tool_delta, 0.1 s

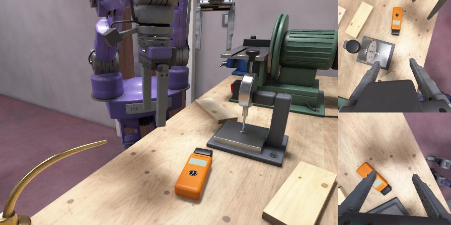R -37 188 442, -6 100 -1, -38 -1 93, 80. L 115 76 615, -7 92 -38, -98 0 19, 66. Camera 328, -1 39 92, 100 2 0

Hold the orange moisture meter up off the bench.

R485481516503501471500 L502518499495509511500
